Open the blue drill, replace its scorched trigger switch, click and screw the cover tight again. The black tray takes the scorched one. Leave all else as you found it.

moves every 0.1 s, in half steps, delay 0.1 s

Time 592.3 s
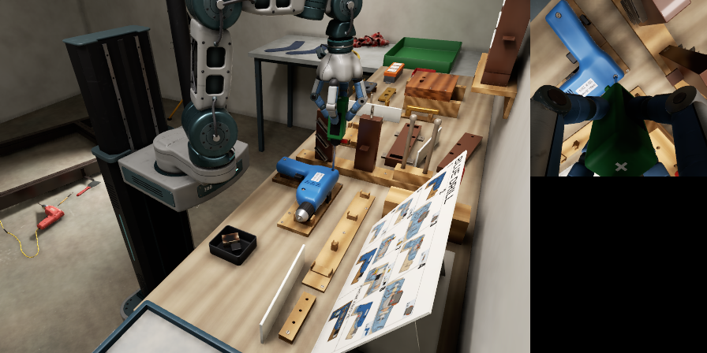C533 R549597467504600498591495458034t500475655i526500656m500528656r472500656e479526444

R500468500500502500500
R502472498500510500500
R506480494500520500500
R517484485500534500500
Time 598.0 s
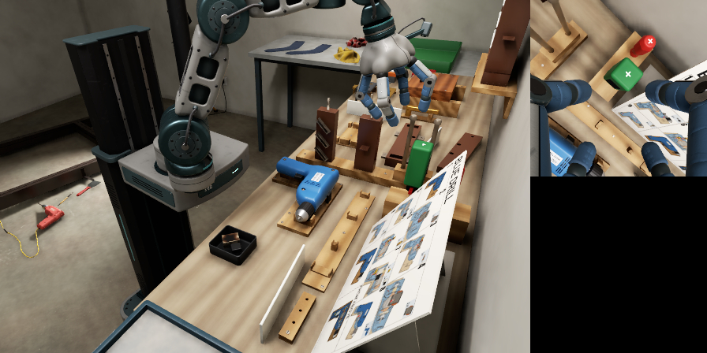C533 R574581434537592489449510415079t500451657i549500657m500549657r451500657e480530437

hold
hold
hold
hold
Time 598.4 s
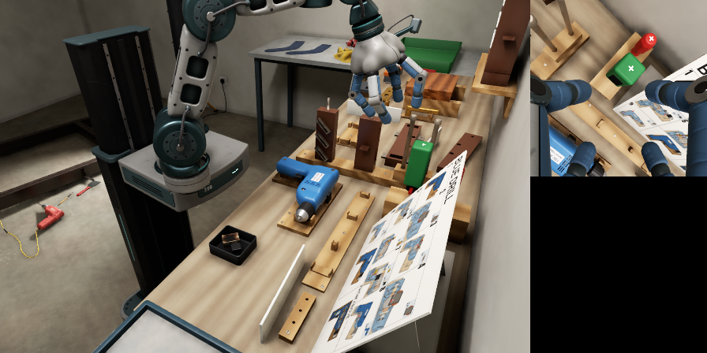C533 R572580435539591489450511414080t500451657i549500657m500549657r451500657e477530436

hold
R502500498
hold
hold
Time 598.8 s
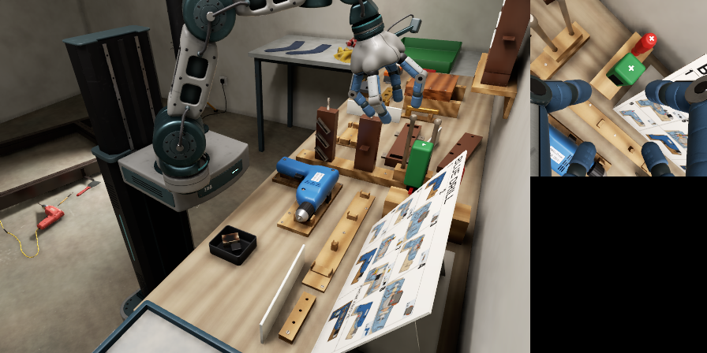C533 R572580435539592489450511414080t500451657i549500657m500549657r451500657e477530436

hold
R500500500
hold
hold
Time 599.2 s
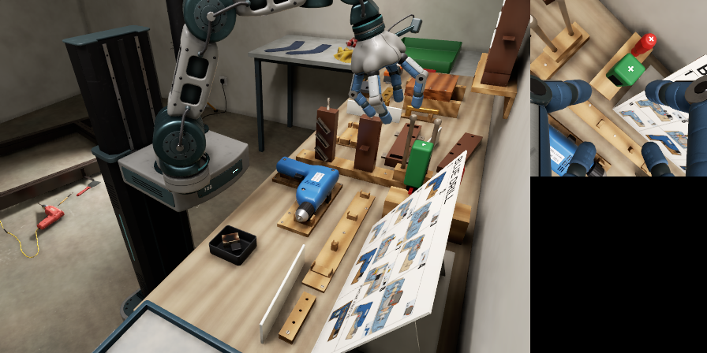C533 R572580435539592489450511414080t500451657i549500657m500549657r451500657e477530436

hold
hold
hold
hold
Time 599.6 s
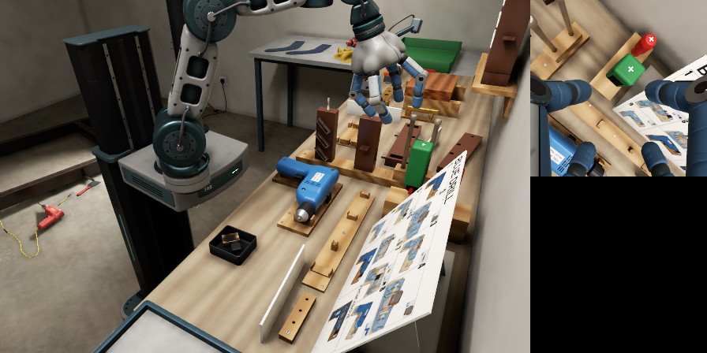C533 R572580435539592489450511414080t500451657i549500657m500549657r451500657e477530436

done
